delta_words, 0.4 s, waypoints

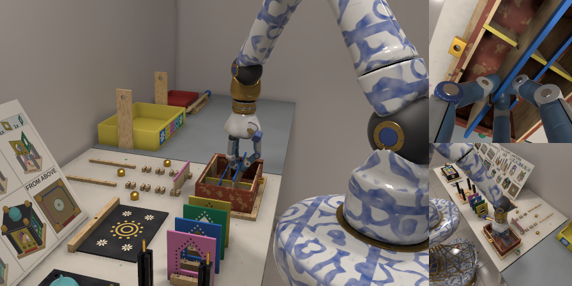R 84 413 901, 0 100 -1, -98 0 22, 0, tips 0 -8 146, 4 5 145, -6 5 144. Base. Camera 1273, 2 36 93, 100 -4 0

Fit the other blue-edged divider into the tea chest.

R down 32 tipaway 0 open 43t500532476i467478463m532479466
